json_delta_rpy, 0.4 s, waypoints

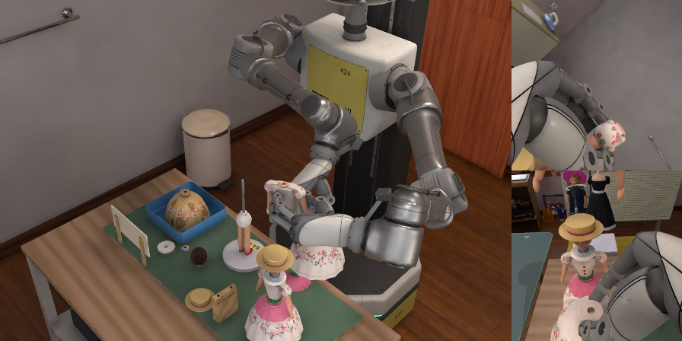R 624 360 278, 22 53 -82, 93 -37 1, 12, tips 15 28 134, 17 65 135, 7 49 68, -11 46 60. L 724 363 424, -30 -95 -7, -95 30 -1, 24, tips 15 -28 134, 26 -68 135, 8 -70 135, -11 -47 60. Base. Camera 1463 1016 1239, -56 -56 -61, -70 71 -1

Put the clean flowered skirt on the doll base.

{"right": {"position": {"x": -4.3, "y": -47.3, "z": 80.4}, "rotation": {"roll": -0.1, "pitch": 0.0, "yaw": -1.9}, "grip": 0.00, "thumb": {"thumb_x": 1.0, "thumb_y": 19.8, "thumb_z": -5.2}, "index": {"index_x": 2.5, "index_y": -17.3, "index_z": -6.0}, "middle": {"middle_x": -0.1, "middle_y": 0.0, "middle_z": -0.1}, "ring": {"ring_x": 0.0, "ring_y": -0.3, "ring_z": 0.1}}, "left": {"position": {"x": -0.2, "y": 0.0, "z": 0.1}, "grip": 0.09, "thumb": {"thumb_x": -6.0, "thumb_y": -18.1, "thumb_z": -4.7}, "index": {"index_x": -0.4, "index_y": 5.2, "index_z": -1.7}, "middle": {"middle_x": -1.4, "middle_y": 11.2, "middle_z": -4.8}, "ring": {"ring_x": 0.0, "ring_y": 0.6, "ring_z": -0.1}}, "base": {"forward": 0.0, "left": 0.1, "turn_left": 0.0}}
